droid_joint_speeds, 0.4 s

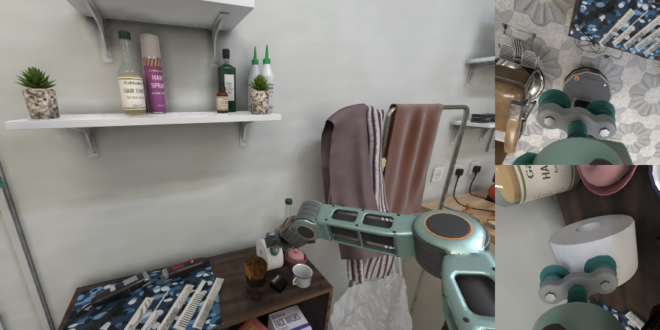R joints 116 43 56 86 41 11 43, 734 -339 1008, 71 1 -71, -71 1 -71, 0. L joints 156 5 3 54 -28 -103 29, 555 247 1369, 0 0 -100, 0 -100 0, 40. Torso joints 649. Camera 138 -32 1497, 90 -33 -29, -34 -94 0

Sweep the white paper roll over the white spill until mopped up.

[-0.07, -0.08, -0.01, -0.16, -0.05, -0.06, -0.03, 1.00, -0.02, 0.00, 0.00, -0.02, 0.01, -0.01, 0.00, 0.00, 0.000]
